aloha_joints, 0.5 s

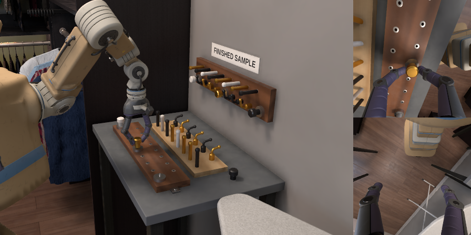R joints 161 5 -117 89 -77 68 75, 324 -123 1105, 0 0 -100, 0 100 0, 126, tips 0 -74 146, 0 74 147. L joints 142 -3 93 139 50 30 -160, 174 482 918, 0 -1 -100, -24 -97 1, 21, tips 0 19 146, 0 -19 146. Torso joints 381. Base. Camera 919 -323 1423, -55 75 -36, 81 59 1
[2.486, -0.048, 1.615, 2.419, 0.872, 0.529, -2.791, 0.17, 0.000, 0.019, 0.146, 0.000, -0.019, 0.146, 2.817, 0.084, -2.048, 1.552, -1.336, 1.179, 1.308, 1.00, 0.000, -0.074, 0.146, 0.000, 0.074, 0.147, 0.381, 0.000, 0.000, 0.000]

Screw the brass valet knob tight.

[2.483, -0.057, 1.608, 2.417, 0.874, 0.538, -2.292, 0.28, 0.000, 0.027, 0.146, 0.000, -0.026, 0.146, 2.818, 0.082, -2.049, 1.550, -1.336, 1.181, 1.306, 1.00, 0.000, -0.074, 0.146, 0.000, 0.074, 0.147, 0.381, 0.000, 0.000, 0.000]
